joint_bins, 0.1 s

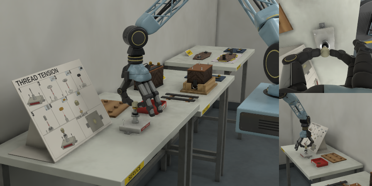R joints 43 45 57 117 -53 49 -126, 631 5 94, -1 -1 -100, -99 15 0, 23, tips 0 -26 157, 30 94 177, 0 20 160, -30 98 176. Torso joints 533. Camera -93 1389 578, 44 -86 -27, -89 -46 0

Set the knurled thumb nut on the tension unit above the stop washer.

128 128 127 128 129 128 131 13 128 128 128 128 128 128 128 128 128 128 128 128 128
